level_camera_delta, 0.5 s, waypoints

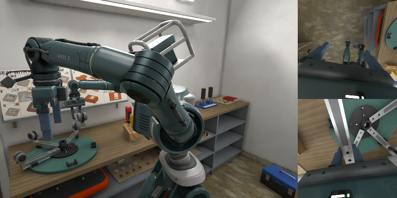R -464 409 1110, 0 100 1, -84 0 -55, 30. L -268 206 478, 0 100 0, -26 0 97, 110. Base. Camera 1408, 0 25 97, 100 -1 0

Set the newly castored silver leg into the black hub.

R506562468499416500470 L500500500 B500500500
